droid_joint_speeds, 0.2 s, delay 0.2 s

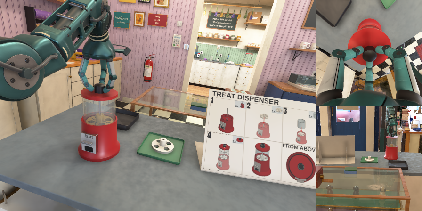R joints -4 47 81 12 -89 166, 646 66 247, 1 1 -100, -93 -38 -1, 35, tips 0 -25 153, 23 13 152, -22 13 153. Torso joints 777. Base. Camera 184 -288 410, 90 28 -35, 34 -93 12

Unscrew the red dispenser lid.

[0.11, 0.06, -0.12, 0.64, -0.11, -0.81, 0.90, 0.000, 0.055, -0.024, -0.065, -0.033, -0.027, 0.065, -0.038, -0.030, 0.000, 0.000, 0.000, 0.00]
